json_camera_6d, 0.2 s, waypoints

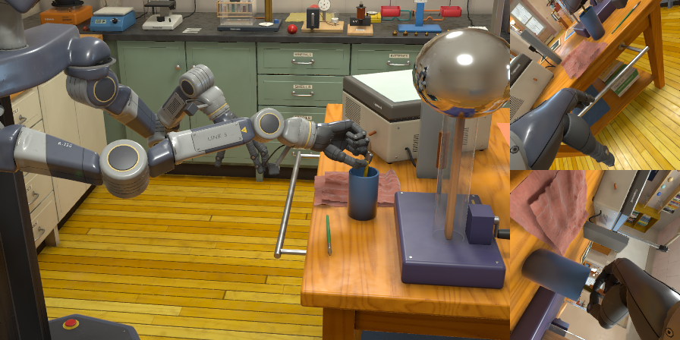R 244 -14 1409, 80 51 -33, 54 -34 77, 0, tips 18 37 106, 19 54 108, 7 45 64, -10 42 57, -22 41 52. L -40 -11 1693, 2 92 40, -94 -12 32, 96, tips 15 12 123, 21 -106 124, 4 -106 125, -13 -107 122, -28 -104 102. Camera 1463, -2 -92 -40
{"right": {"position": [0.244, -0.014, 1.409], "rotation": [-0.274, 0.793, 0.544, 0.540, -0.341, 0.769], "gripper": 0.000, "thumb": [0.018, 0.037, 0.106], "index": [0.019, 0.054, 0.108], "middle": [0.007, 0.045, 0.064], "ring": [-0.010, 0.042, 0.057], "little": [-0.022, 0.041, 0.052]}, "left": {"position": [-0.040, -0.011, 1.693], "rotation": [-0.340, 0.381, -0.860, -0.940, -0.121, 0.319], "gripper": 0.096, "thumb": [0.015, 0.012, 0.123], "index": [0.021, -0.106, 0.124], "middle": [0.004, -0.106, 0.125], "ring": [-0.013, -0.107, 0.122], "little": [-0.028, -0.104, 0.102]}}

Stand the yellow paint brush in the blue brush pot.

{"right": {"position": [0.243, -0.015, 1.409], "rotation": [-0.274, 0.793, 0.544, 0.540, -0.341, 0.769], "gripper": 0.000, "thumb": [0.018, 0.036, 0.106], "index": [0.019, 0.055, 0.108], "middle": [0.007, 0.045, 0.064], "ring": [-0.011, 0.042, 0.057], "little": [-0.021, 0.041, 0.052]}, "left": {"position": [-0.040, -0.011, 1.693], "rotation": [-0.340, 0.382, -0.859, -0.940, -0.120, 0.319], "gripper": 0.096, "thumb": [0.015, 0.012, 0.123], "index": [0.021, -0.106, 0.124], "middle": [0.004, -0.106, 0.125], "ring": [-0.013, -0.107, 0.122], "little": [-0.028, -0.104, 0.102]}}
